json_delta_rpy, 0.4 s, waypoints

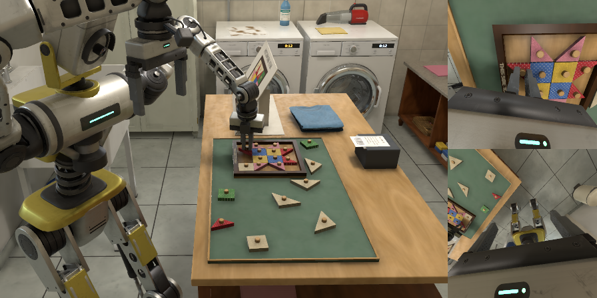R 340 -33 438, 0 0 -100, 0 -100 0, 110. L 202 523 48, -4 11 -99, 94 35 0, 12. Base. Camera 876 -600 743, -50 72 -48, 83 56 -1

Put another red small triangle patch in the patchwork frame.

{"right": {"position": {"x": 0.2, "y": -0.2, "z": -0.2}}, "left": {"position": {"x": -0.1, "y": 0.2, "z": -5.7}, "grip": 0.00}, "base": {"forward": -0.2, "left": 0.0, "turn_left": 0.0}}
